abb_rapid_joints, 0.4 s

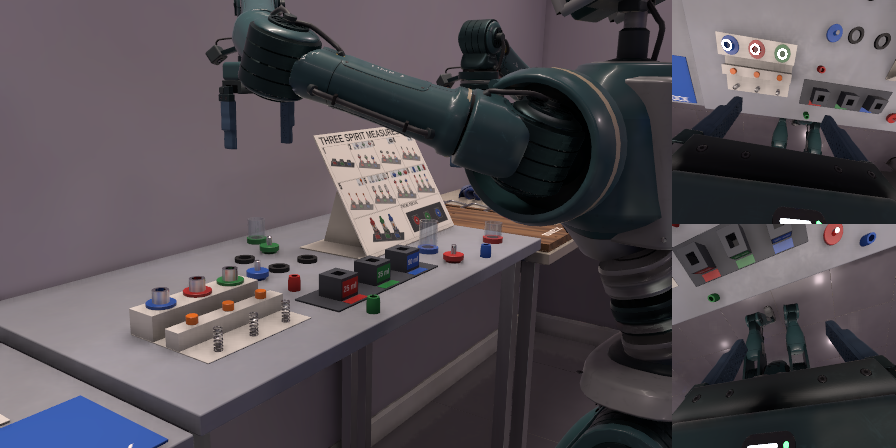R joints 90 35 -60 122 -73 115 -89, 330 -122 254, 0 0 -100, 0 -100 0, 110. L joints 112 34 -91 73 -76 106 -140, 529 216 297, 0 0 -100, 0 -100 0, 110. Torso joints 405. Base. Camera -300 950 406, 65 -72 -22, -74 -67 0
T_ROB_R: MoveAbsJ [89.9,34.7,-60.2,121.7,-73.4,115.0,-89.3], vmax, fine, tool0;
T_ROB_R: g_MoveTo 110.0;
T_ROB_L: MoveAbsJ [111.6,34.5,-90.9,72.9,-76.0,105.9,-139.6], vmax, fine, tool0;
T_ROB_L: g_MoveTo 110.0;
Set_torso [405.0];
Set_base [0.0,0.0,0.0];

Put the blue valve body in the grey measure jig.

T_ROB_R: MoveAbsJ [90.0,34.5,-60.2,121.7,-73.3,115.0,-89.1], vmax, fine, tool0;
T_ROB_L: MoveAbsJ [111.6,34.6,-90.9,73.1,-75.9,105.9,-139.6], vmax, fine, tool0;
Set_base [108.4,-35.7,3.1];
